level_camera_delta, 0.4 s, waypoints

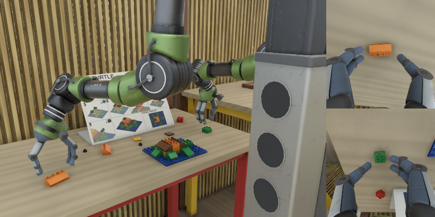R 193 374 1152, 1 100 0, -75 0 -66, 41, tips 0 -30 145, 12 29 147, -12 29 147. L -330 380 738, 0 100 0, -73 0 -69, 76, tips 0 47 146, 12 -46 147, -12 -46 147. Base. Camera 438, 0 27 96, 100 1 0

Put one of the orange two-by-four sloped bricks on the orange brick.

R501500501500500500501t500500500i500500500m500500500 L500538500501500500501t500500500i500500500m500501500 B500500500
